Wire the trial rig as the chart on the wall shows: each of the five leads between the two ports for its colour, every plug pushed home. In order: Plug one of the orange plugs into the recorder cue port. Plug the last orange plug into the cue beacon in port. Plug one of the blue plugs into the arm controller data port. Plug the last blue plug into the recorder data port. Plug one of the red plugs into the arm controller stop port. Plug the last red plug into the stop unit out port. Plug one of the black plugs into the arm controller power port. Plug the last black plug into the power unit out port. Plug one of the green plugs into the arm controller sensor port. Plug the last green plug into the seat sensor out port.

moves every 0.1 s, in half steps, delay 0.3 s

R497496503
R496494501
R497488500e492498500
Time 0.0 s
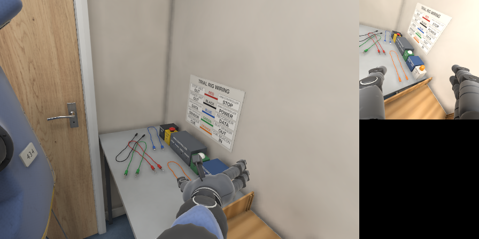C522 R531584359526536590591461489152t500408677i515590678m485590678e476618203

R499478501e492488500
R497466503e493478501
R496458501e494470500
R496450501e497462497
R497450503e499460499
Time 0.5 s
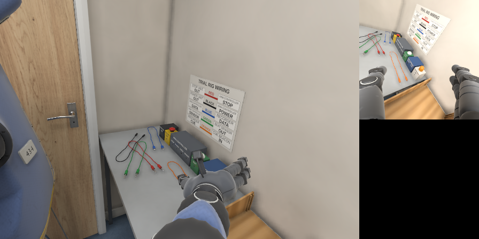C522 R531579359526536590591461489152t500408677i515590678m485590678e476614203

R497454503e494464500
R499454501e493468501
R496454501e493468501
R496456501e492466500
R497456503e492466500
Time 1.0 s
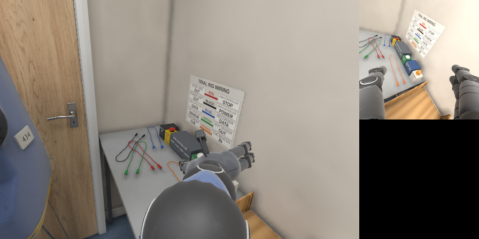C522 R531565358526536590591461489152t500408677i515590678m485590678e477601202

R497454503e493466501
R497454503e493466501
R496454501e492466500
R497454500e493466499
R499458501e494468500
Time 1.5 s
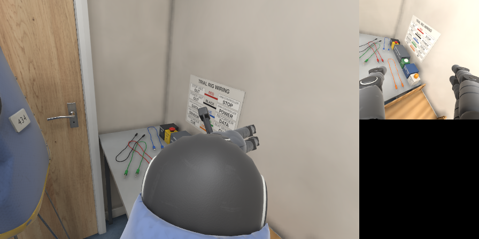C522 R531555359526536590591461489152t500408677i515590678m485590678e477589202

R497460503e493472501
R497458503e490472501
R496456501e492468500
R496456501e492468500
R496456501e493468501
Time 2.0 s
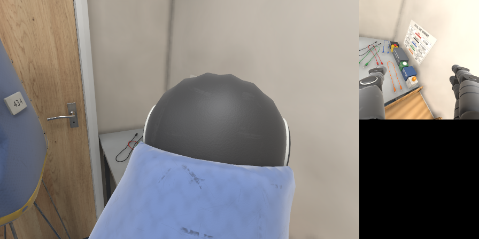C522 R531544359526536590591461489152t500408677i515590678m485590678e477578202

R497454503e494468500
R497458503e494468500
R497460503e492472500
R496464501e487476501
R496474501e484484501
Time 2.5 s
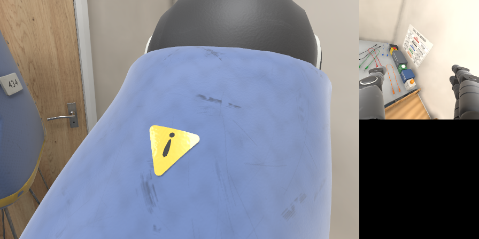C522 R531532359526536590591461489152t500408677i515590678m485590678e477567202

R497484503e487496501
hold
hold
hold
hold
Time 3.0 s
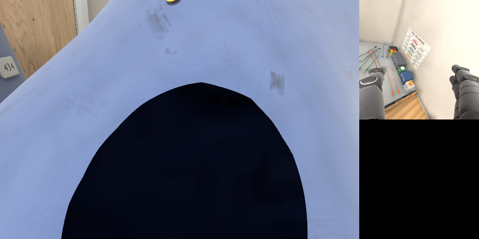C522 R531527359526536590591461489152t500408677i515590678m485590678e476562203

hold
R496496501 B501500503
B505502515
B510505533
B515507547
B518507555
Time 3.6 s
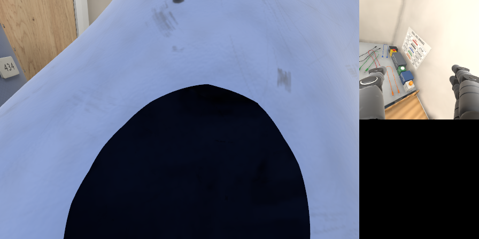C522 R531527360525536590591461490152t500408677i515590678m485590678e480562206

B518507556
B515507548
B511505533
B505502516
hold
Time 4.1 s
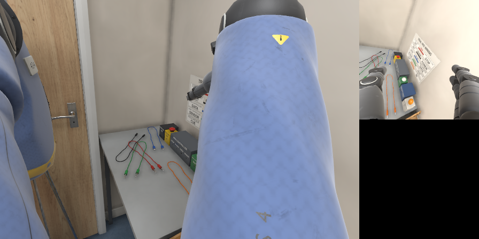C522 R533528402507536593592461509152t500408677i515590678m485590678e511561238

hold
hold
hold
hold
hold
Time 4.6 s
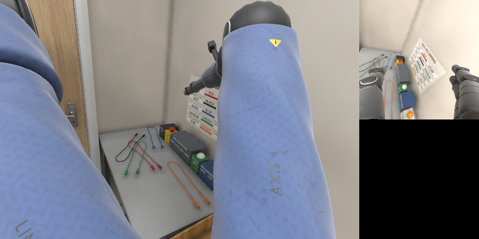C522 R531527406504536593591461511152t500408677i515590678m485590678e515562243

hold
E498500
E482502
E456506
E432509
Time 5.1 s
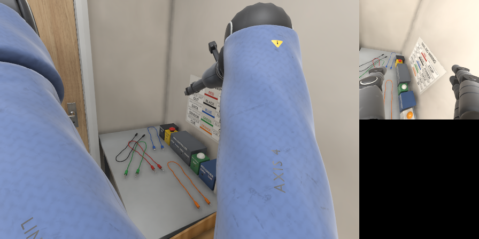C522 R531527407504536593591461511152t500408677i515590678m485590678e515561243

E425510
E442508
hold
hold
hold
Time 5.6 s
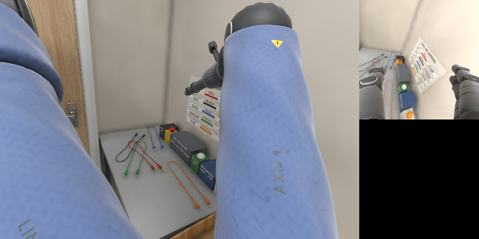C522 R532527407504536593591461511152t500408677i515590678m485590678e515561243

hold
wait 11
R496498502t500501500i500499500m500499500
R497504500496500499500t500509500i500491500m500491500
R496510499493500499500t500512500i500488500m500488500
R496518499491500498500t500511499i500489499m500489499
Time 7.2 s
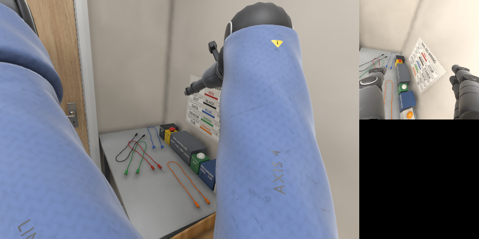C522 R531527407504536593591461511152t500408677i515590678m485590678e515561243

R494524498487502497500t500508499i500490499m500490499
R495528496484502497500t500507500i500489500m500489500
R495530496483500496500t500506500i500488500m500488500
R495532496483500496500t500506500i500488500m500488500
R495532496483502496500t500507500i500488500m500488500
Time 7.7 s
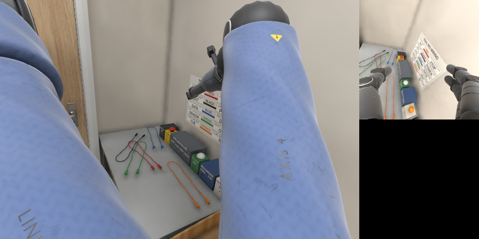C522 R531533406506544590591460514128t500423676i515573678m485573678e518554241

R494534498481502495500t500508500i500488500m500488500
R494534498480500496500t500508500i500488500m500488500
R495536496481500498500t500509500i500488498m500488498
R495536496483502496500t500509500i500488492m500488492
R495536496483502496500t500510500i500488487m500488487
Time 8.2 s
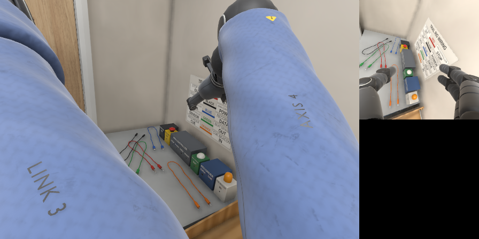C522 R531543405508558581589460520098t500434677i515555678m485555678e524539240

R495536496481500498500t500510500i500488485m500488485
R495540496481500498500t500510497i500489490m500489490e521484522
R495542496480500496500t500512490i500490495m500490495e521480515
R494542495481500495500t500512485i500491498m500491498e521480519
R494542495483500496500t500512485e518482522
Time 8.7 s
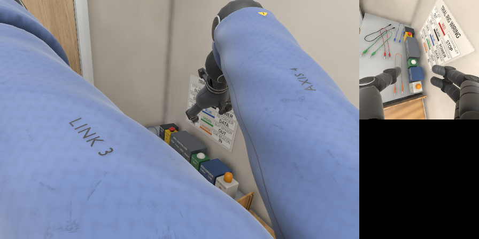C522 R531555403510570571589462526063t500449677i515534663m485534663e530535246

R494544495481500498500t500510491i500495500m500495500e520486524
R495546493481502498500t500507496e518492522
R495548493481500498500t500506499e517494524
R494548495483500496500t500505500e517492524
R494546495484500497500e515490520
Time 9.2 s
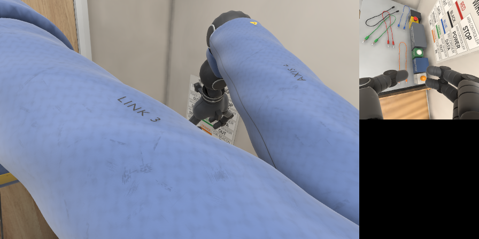C522 R531570401513582556588464532032t500469658i515523660m485523660e537533254

R494546495484500497500t500504500i500498499m500498499e515492520
R495546493484500497500i500500499m500500499e514494521
R495548493484500497500t500502499i500498499m500498499e513492519
R495548493486500499500t500501500i500501500m500501500e510492516
R495548493486500499500i500501501m500501501e511492512
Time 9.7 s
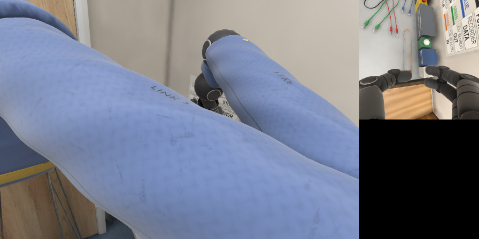C522 R530583399514588545587467537025t500474658i515522660m485522660e542532262

R495548493487498500500t500500501e507496513
R495546493488498498500e507494511
R495546493488500498500e508492509
R495548493490500500500e506490512
R495548493490498500500e505492509
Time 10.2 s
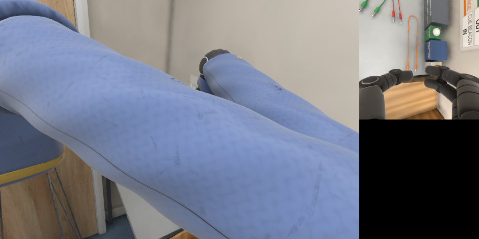C522 R530599396515593532586471542024t500476659i515522660m485522660e546530268

R495548493490498500500e507492508
R495546493493498499500e503488505
R495544493493500499500e505490504
R495538493494500501500e503488505
R495532496494498501500e505486504
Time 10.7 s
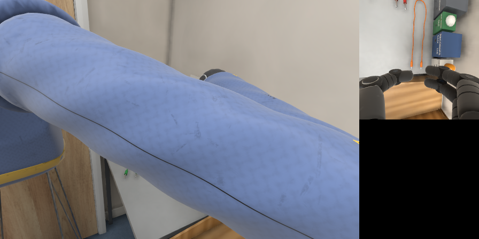C522 R530612395515596525585475546024t500476659i515523660m485523660e548528273

R497522497e502486501
R495514496497500500500e501490498
R496504499
hold
hold
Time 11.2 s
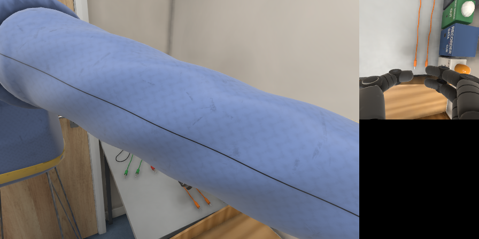C522 R529622393514597520585478547024t500476659i515523660m485523660e550526276

hold
hold
R494496501
R493496502
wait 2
R497496500
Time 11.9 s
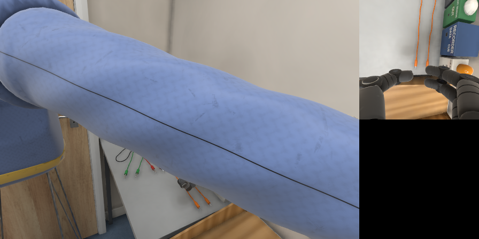C522 R529622393514597520585478547024t500476659i515523660m485523660e551526276

hold
R499504502497498500500
R504526508491496505500e510496526
R509550515484494510500e521488553
R514568521479492514500e531478576
R513572519477490515500e529482582
R510556513483492512500e518492566
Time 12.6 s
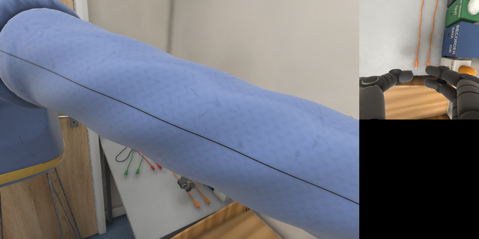C522 R530626394511598515585483550024t500476659i515523660m485523660e553525284

R505534507489496507500e510494544
R502512501495498503500
hold
hold
hold
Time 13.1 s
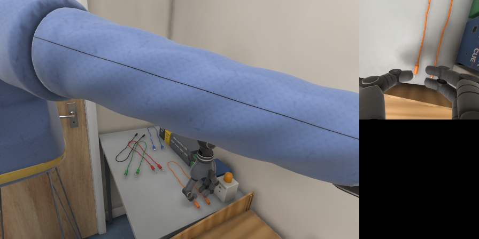C522 R533642397500600500582500557024t500476659i515523660m485523660e558522299

hold
R492520501503506493500t500502500i500498500m500498500
R484542500507514488500t500503499i500498499m500498499
R484546500506510489500t500501500i500499500m500499500
R493534499504504495500t500503499i500498499m500498499
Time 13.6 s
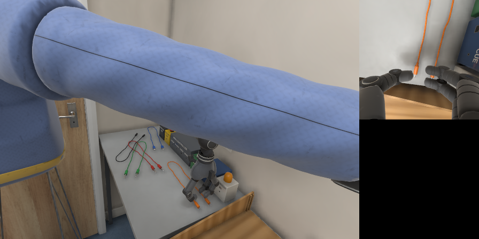C522 R532643397502600501583498556024t500476659i515522660m485522660e558523300

R497516500501502498500t500500501i500499500m500499500
R499502502
Rt500499500
hold
hold
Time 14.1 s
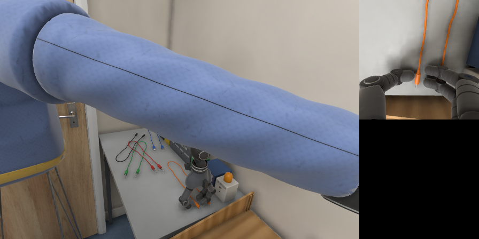C522 R531652398506600503586493551020t500478659i515520660m485520660e557528300

R496500499
R497504500
R497506500
R497496500t500500501m500501501
R497496500m500501501
hold
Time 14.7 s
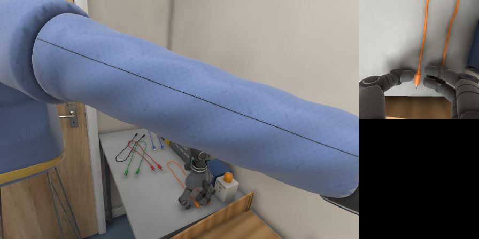C522 R531652397507600503586493551019t500478658i515520660m485520659e557528300

hold
hold
hold
R497498503
R495496503t500504500i500496500m500496500
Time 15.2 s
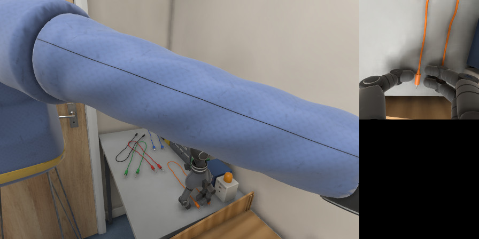C522 R531652397506600503586493551020t500478659i515520660m485521660e557528300

Rt500505500i500495500m500495500
Rt500505500m500495500
Rt500504500i500495500m500495500
Rt500503500i500495500m500495500
Rt500503500i500495500m500495500
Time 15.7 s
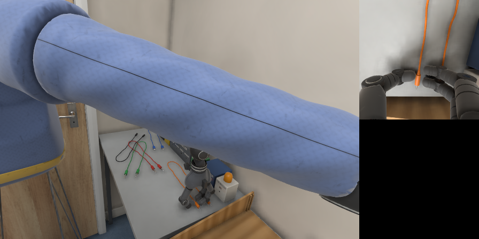C522 R531652398506600503586493551011t500483659i515516660m485516660e557528300

Rt500504500i500495500m500495500
Rt500499499i500495500m500500499
Rt500498499i500495500
Ri500494499
Ri500494500
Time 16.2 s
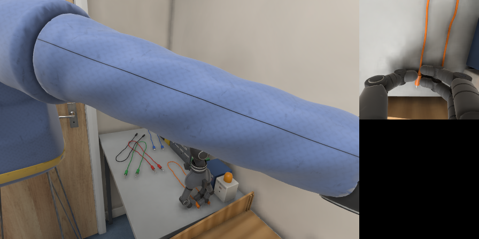C522 R531651398506600503586493551004t500485659i515510661m485512661e557528300

Rt500503499i500498498m500498499
Rt500505498i500498498m500497499
hold
hold
Rt500503499
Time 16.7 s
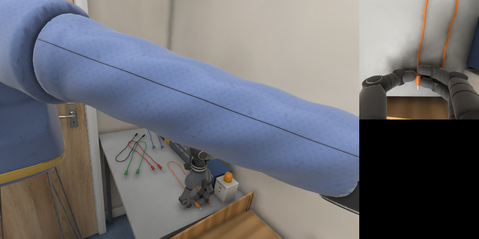C522 R531652398506600503586493551003t500484658i515507660m485512660e557528300

hold
R498500499
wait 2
R498482499
R497464500500498500500
R496446505498484499500
